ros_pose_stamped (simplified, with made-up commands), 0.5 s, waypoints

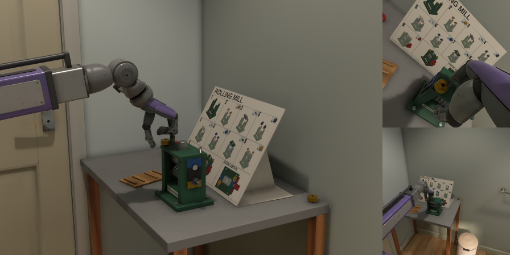R 694 44 166, 0 0 -100, 100 9 0, 22, tips 15 21 122, 15 79 123, 6 36 87, -9 32 78, -18 32 71. Base. Camera 265 -1266 555, 36 90 -25, 93 -37 -1
pose: {position: {x: 0.6942, y: 0.0436, z: 0.1660}, orientation: {x: 0.675, y: 0.738, z: 0.000, w: 0.002}}
gripper: {position: 0.0221}
thumb: {thumb_x: 0.0149, thumb_y: 0.0207, thumb_z: 0.1217}
index: {index_x: 0.0148, index_y: 0.0794, index_z: 0.1229}
middle: {middle_x: 0.0061, middle_y: 0.0364, middle_z: 0.0867}
ring: {ring_x: -0.0086, ring_y: 0.0317, ring_z: 0.0784}
little: {little_x: -0.0185, little_y: 0.0322, little_z: 0.0706}
base: {forward: 0.0000, left: 0.0000, turn_left: 0.000}

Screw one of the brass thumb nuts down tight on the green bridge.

pose: {position: {x: 0.6683, y: 0.0487, z: 0.1658}, orientation: {x: 0.674, y: 0.738, z: 0.004, w: 0.001}}
gripper: {position: 0.0180}
thumb: {thumb_x: 0.0149, thumb_y: 0.0209, thumb_z: 0.1217}
index: {index_x: 0.0157, index_y: 0.0702, index_z: 0.1228}
middle: {middle_x: 0.0061, middle_y: 0.0363, middle_z: 0.0868}
ring: {ring_x: -0.0091, ring_y: 0.0312, ring_z: 0.0776}
little: {little_x: -0.0181, little_y: 0.0325, little_z: 0.0710}
